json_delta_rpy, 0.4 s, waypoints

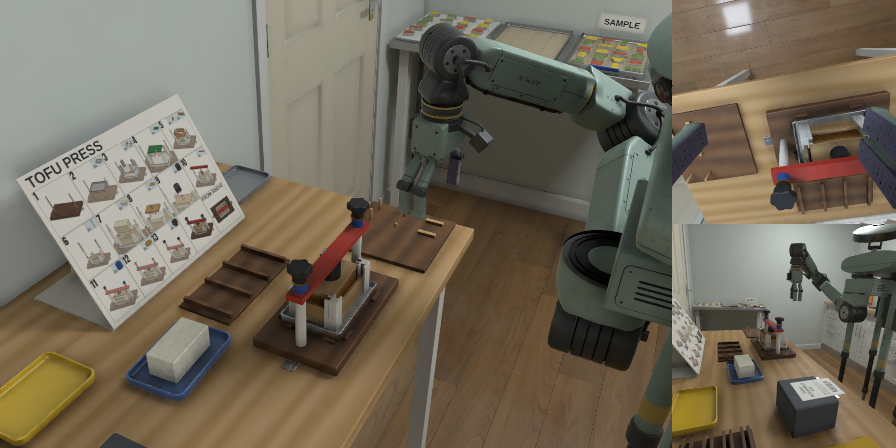R 516 -131 243, 0 0 -100, 18 98 0, 120. Base. Camera 234 796 802, 37 -76 -54, -89 -45 1

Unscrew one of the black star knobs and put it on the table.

{"arm": {"position": {"x": 25.4, "y": 31.4, "z": 4.7}, "rotation": {"roll": 0.0, "pitch": 0.0, "yaw": -43.6}, "grip": 0.58}, "base": {"forward": -0.1, "left": 0.0, "turn_left": 0.0}}
